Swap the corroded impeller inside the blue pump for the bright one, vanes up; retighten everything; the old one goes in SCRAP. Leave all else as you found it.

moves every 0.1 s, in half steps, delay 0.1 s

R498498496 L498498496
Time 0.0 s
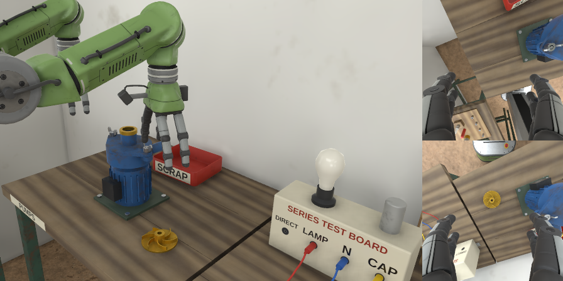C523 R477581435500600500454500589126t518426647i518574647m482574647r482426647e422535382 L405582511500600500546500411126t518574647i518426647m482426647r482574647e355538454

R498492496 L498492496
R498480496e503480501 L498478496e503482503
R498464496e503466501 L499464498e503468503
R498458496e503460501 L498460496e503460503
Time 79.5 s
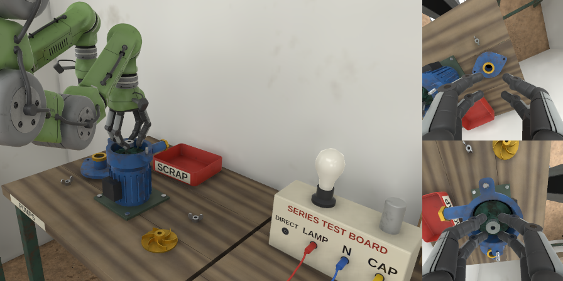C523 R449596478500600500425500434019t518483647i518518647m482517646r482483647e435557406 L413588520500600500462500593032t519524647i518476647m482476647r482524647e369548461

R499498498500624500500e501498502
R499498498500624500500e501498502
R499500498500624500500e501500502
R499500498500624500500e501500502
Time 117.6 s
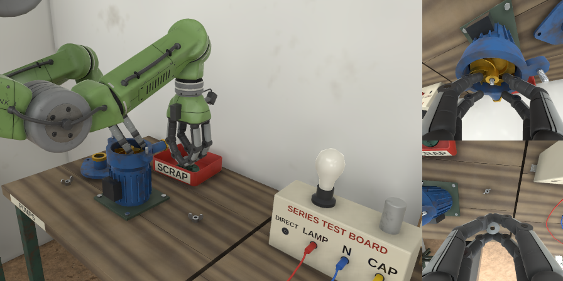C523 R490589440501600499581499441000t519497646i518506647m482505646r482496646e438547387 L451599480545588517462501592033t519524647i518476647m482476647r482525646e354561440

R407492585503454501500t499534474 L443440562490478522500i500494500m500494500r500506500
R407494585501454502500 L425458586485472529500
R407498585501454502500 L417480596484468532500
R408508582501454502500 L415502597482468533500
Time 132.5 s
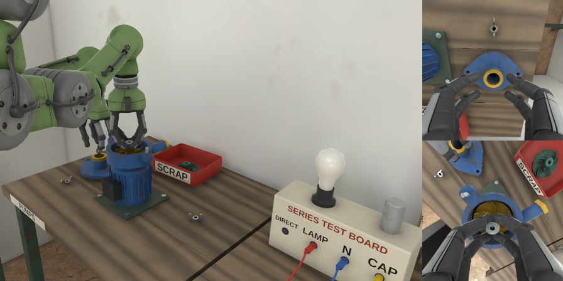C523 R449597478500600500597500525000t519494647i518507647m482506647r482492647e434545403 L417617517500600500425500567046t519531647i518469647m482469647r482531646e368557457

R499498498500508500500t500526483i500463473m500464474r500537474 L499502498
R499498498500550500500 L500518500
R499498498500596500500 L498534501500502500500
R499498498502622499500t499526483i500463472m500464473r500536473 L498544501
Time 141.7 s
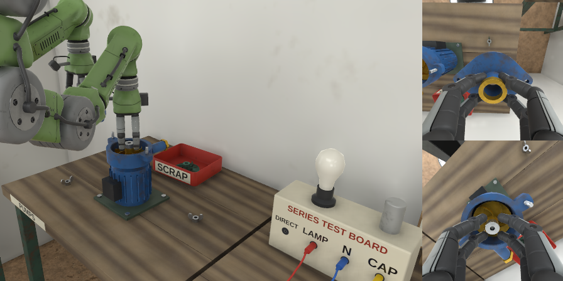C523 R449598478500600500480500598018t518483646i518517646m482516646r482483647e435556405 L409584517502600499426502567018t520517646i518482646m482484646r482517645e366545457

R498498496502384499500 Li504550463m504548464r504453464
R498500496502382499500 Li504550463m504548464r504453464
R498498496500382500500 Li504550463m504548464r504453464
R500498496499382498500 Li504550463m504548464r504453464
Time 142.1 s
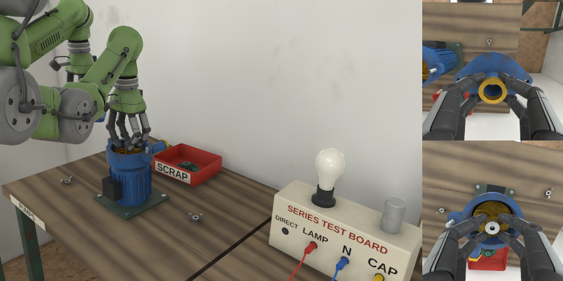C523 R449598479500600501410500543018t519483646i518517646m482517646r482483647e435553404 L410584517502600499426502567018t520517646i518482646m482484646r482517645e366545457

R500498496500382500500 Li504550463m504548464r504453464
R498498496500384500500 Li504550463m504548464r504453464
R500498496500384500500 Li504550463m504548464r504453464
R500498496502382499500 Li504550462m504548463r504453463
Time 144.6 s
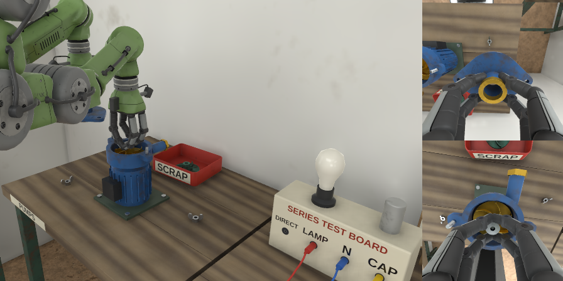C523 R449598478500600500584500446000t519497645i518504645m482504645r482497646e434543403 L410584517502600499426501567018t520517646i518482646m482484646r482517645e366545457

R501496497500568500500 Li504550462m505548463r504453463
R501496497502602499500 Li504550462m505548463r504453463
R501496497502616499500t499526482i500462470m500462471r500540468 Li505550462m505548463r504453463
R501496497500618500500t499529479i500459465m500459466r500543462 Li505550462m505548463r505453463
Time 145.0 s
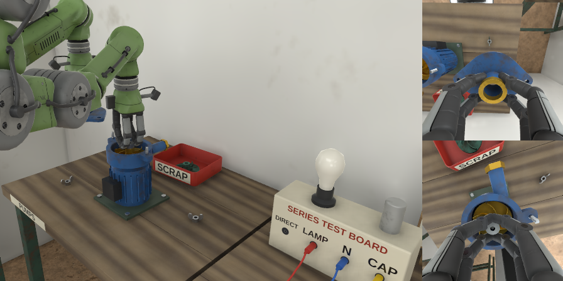C523 R449598478500600500548500412000t519497645i518504645m482504645r482497646e434545403 L410584517502600499426502567018t520517646i518482646m482484646r482517645e366545457

R501496497500618500500t499531475i500456459m500456460r500546456 Li505550462m505548463r505453463
R501498497500618500500m500457461 Li505550462m505548463r505453462
R501496497500618500500t500531476 Li505550462m505548463r505453462
R501496497500618500500t500530477 Li505550462m505548463r505453462
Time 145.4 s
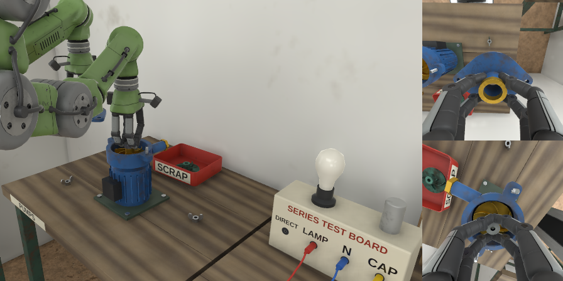C523 R449598478500600500467500405000t519498644i518504645m482503644r482497646e435550404 L410584517502600499426502567018t520517646i518482646m482484646r482517645e366545457

R501496497500618500500i500455459 Li505550462m505548463r505453462
R500498496500618500500t499530477 Li505550462m505548463r505453462
R500498496500618500500 Li505550462m505548463r505453462
R499498498500618500500i500454458 Li505550462m505548463r505453462
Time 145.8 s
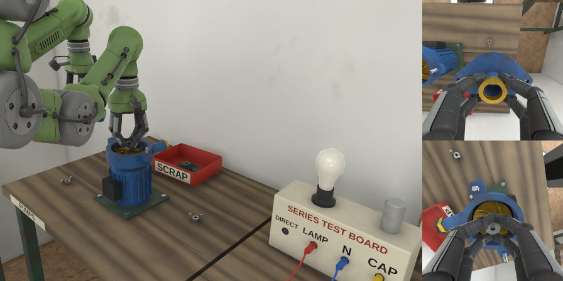C523 R449598478500600500408500460000t519498644i518505646m482504644r482496647e435554405 L410584517502600499426502567018t520517646i518482646m482484646r482517645e366545457

R499498498500618500500 Li505550462m505548463r505453462
R498498496500618500500t499528479e500508504 Li505550462m505548463r505453462
R498498496500618500500 Li505550462m505548463r505453462
R499498498500616500500e502500504 Li505550462m505548463r505453462
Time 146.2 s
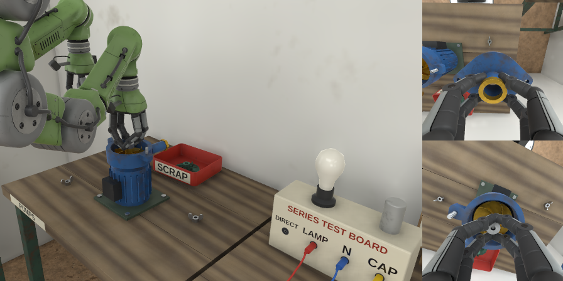C523 R449598478500600500405500532000t519500642i518506647m482504644r482496647e435558406 L410584517501600499426501567018t520517646i518482646m482484646r482517645e366545457

R499498498500618500500i500453456e501498502 Li505550462m505548463r505453462
R499498498500618500500e501496502 Li505550462m505548463r505453462
R499498498500618500500e501500502 Li505550462m505548463r505453462
R500498496500618500500e501500502 Li505550462m505548463r505453462
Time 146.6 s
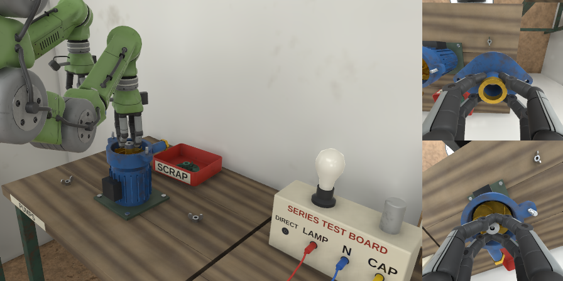C523 R449598479500600500469500595000t519500642i518507647m482504644r482496647e435558406 L410584517502600499426502567018t520517646i518482646m482484646r482517645e366545457

R500498496502618499500e500500500 Li505550462m505548463r505453462
R499500494502618499500t499523483i500455461m500460467r500544461 Li505550462m505548463r505453462
R499498494500618500500t499507495i500475482m500480486r500523482 Li505550462m505548463r505453462
R497498495501566502500t499485503i500504497m500508500r500494497 Li505550462m505548463r505453462
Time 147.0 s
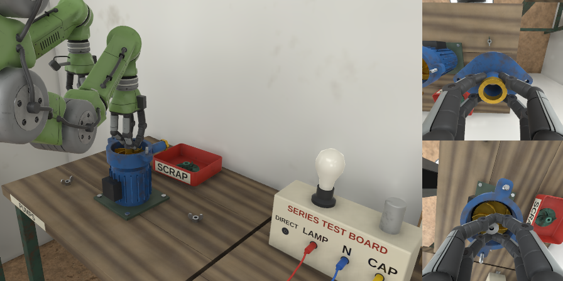C523 R449598479501600500549500587000t519500642i518507647m482504644r482495647e435559406 L410584517502600499426502567018t520517646i518482646m482484646r482517645e366545457

R498498496501476502500t499477504i500516499m500519502r500482499 Li505550462m505548463r505453462
R498498496500404500500r500483501 Li505550462m505548463r505453462
R500498496500376500500t500488502r500485502 L498492496i505550462m505548463r505453462
R500498496502372499500t500497501r500494501 Li505550462m505548463r505453462
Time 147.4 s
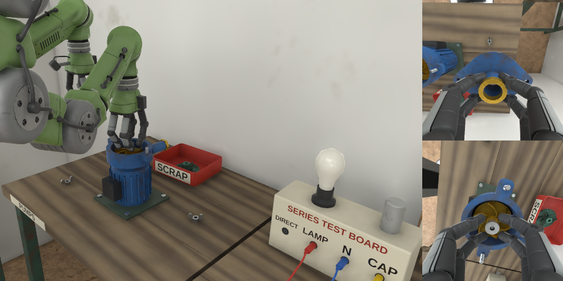C523 R449598478500600500539500592022t518480646i518518646m482518646r482483646e435559406 L410584517501600499426502567018t520517646i518482646m482484646r482517645e366545457

R501498497502372499500 Li505550462m505548463r505453462
R498498496498372501500 Li505550462m505548463r505453462
R497498493495374504500 Li505550462m506548463r505453462
R496498486491374509500 Li505550462m506548463r505453462
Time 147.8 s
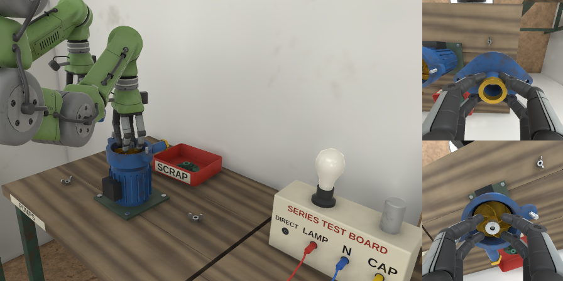C523 R449598478500600499442500582030t518477647i518523646m482523646r482477646e435555405 L409584517502600499426502567018t520517646i518482646m482484646r482517645e366545457

R498498481486374509500 Li506550462m506548463r505452462
R502496481485374507500 Li506550462m506548463r505452462
R508496483486374502500 Li506550462m506548463r505452462
R513496490489374501500 Li506550462m506548463r506452462
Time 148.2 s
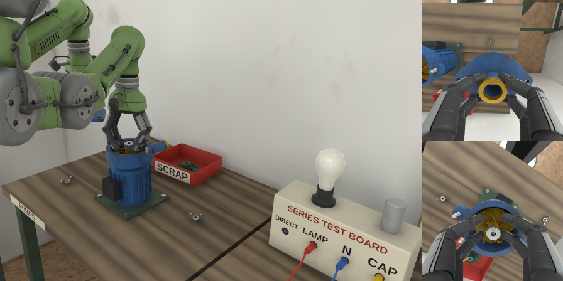C523 R449598475499599489400500507030t518477647i518523646m482523646r482477646e435547407 L410584517502600499426502567018t520517646i518482646m482484646r482517645e366545457

R514498498495374498500 Li506550462m506548463r506452462
R512498503499372498500t500505500i500496500m500496500r500505500e493500490 Li506550462m506548463r506452462
R510498507502372499500e493514485 Li506550462m506548463r506452462
R509496509500372500500t500505500i500496500m500496500r500505500 Li506550462m506548463r506452462
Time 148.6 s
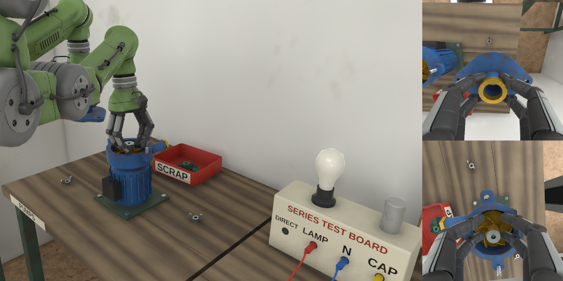C523 R452598476511599490433500426026t518480647i518522646m482521646r482479647e434543406 L409584517502600499426501567018t520517646i518482646m482484646r482517645e366545457

R508496512500374500500t500505500i500496500m500501500r500505500 Li506550462m506548463r506452462
R504498509500400500500i500496500r500502500 Li506550462m506548463r506452462
R502500504502448499500i500496500r500500499 Li506550462m506548463r506452462
R499500498t500503499i500496499m500494499r500506498 Li506550462m506548463r506452462
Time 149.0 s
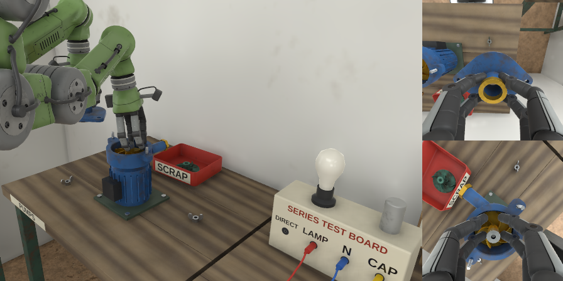C523 R453597479515599500503500400015t518485647i518517646m482522647r482481647e433544403 L410584517502600499426502567018t520517646i518482646m482484646r482517645e366545457

Rt500511495i500485494m500481494r500519493 Li506550462m506548463r506452462
Rt500519490i500474486m500469486r500531485 Li506550462m506548463r506452462
R498498496500500500500t500519489i500473484m500465482r500535481 Li506550462m506548463r506452462
Rt500510495i500485492m500472487r500529486 Li506550462m506548463r506452462
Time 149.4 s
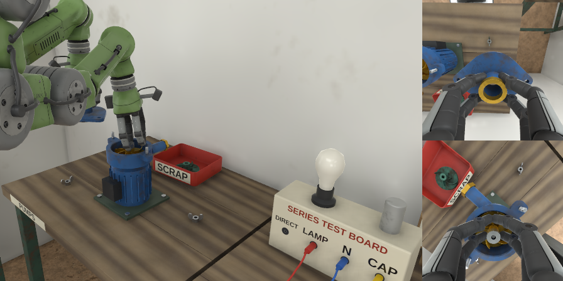C523 R453598479515599501505500400000t518495642i518505641m482519646r482484646e433544402 L410584517501600499426501567018t520517646i518482646m482484646r482517645e366545457

R497496495500504500500t500502499i500495498m500481493r500519492 Li506550462m506548463r506452462
R497496493500508500500t500495502i500505502m500491497r500509497 Li506550462m506548463r506452462
R498496492500518500500t500492503i500510504m500496499r500504499 Li506550462m506548463r506452462
R498498492500530500500 Li506550462m506548463r506452462
R498498490500550500500t500503498i500497498m500486495r500515494 Li506550462m506548463r506452462
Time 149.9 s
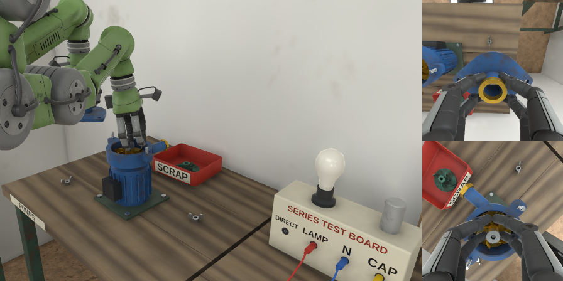C523 R453597478515599500499500400003t518490644i518509643m482519646r482482647e433544402 L410584517502600499426501567018t520517646i518482646m482484646r482517645e366545457

R496498486500570500500t500514493i500481490m500474488r500527487 Li506550462m506548463r506452462
R495498485500586500500t500522488i500470481m500463479r500538478 Li506550462m506548463r506452461
R495498485500596500500i500476485m500463479r500539477 Li506550462m506548463r506452461
R495498485500602500500t500510495i500485492m500471486r500532484 Li506550462m506548463r506452461
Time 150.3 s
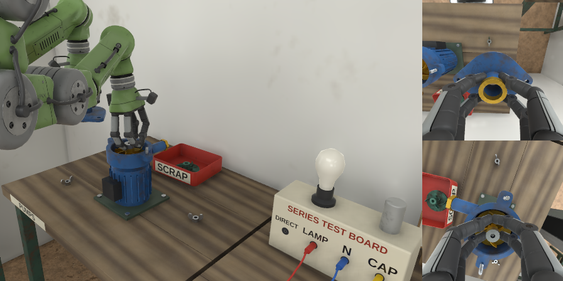C523 R452597477514599494463500407000t518494642i518505641m482518646r482482646e433545405 L409584517502600499426502567018t520517646i518482646m482484646r482517645e366545457

R495498485502604499500t500503498i500495498m500481492r500523490 Li506550462m506548463r506452462
R495498485500604500500t500496501i500504502m500491497r500513496 Li506550462m506548463r506452461
R496498482500602500500t500491503i500512504m500500499r500504499e509502509 Li506550462m506548463r506452461
R492498484500602500500i500511504m500499500e507494506 Li506550462m506548463r506452461
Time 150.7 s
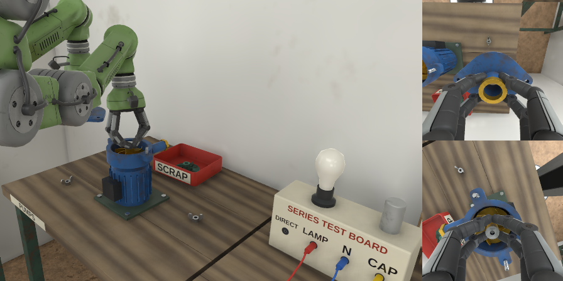C523 R450597476506599487408500462000t518493642i518506641m482516645r482484646e434547408 L409584518502600499426502567018t520517646i518482646m482484646r482517645e366545457

R487500486500602500500t500499500i500502500m500492497r500510496e506492504 Li506550462m506548463r506452461
R486500493500604500500t500514494i500481491m500475489r500527488e506496504 Li506550462m506548463r506452461
R487500500500602500500t500525486i500466479m500460477r500540475e507508501 Li506550462m506548463r506452461
R486500504501602502500t500523486i500468479m500456472r500543471 Li506550462m506548463r506452461
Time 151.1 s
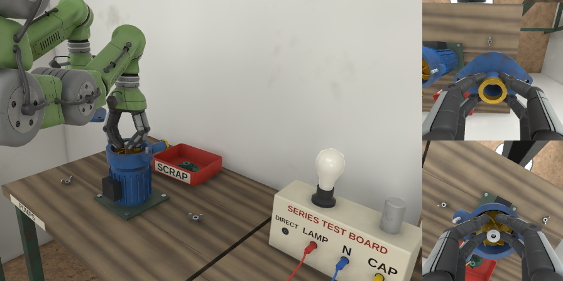C523 R448597474496599486405500532002t518491643i518509642m482519646r482483646e435546408 L410584516501600500426501567018t520517646i518482646m482484646r482517645e366545457

R488500508501602502500t500517490i500477485m500459476r500540475e505518497 Li506550462m506548463r506452461
R490500507499604503500t500510494i500485492m500468484r500532483 Li506550462m506548463r506452461
R487498506501602502500t500504497i500494497m500477490r500524489 Li506550462m506548463r506452461
R486498504501602502500t500497501i500503502m500488496r500514495 Li506550462m506548463r506452461
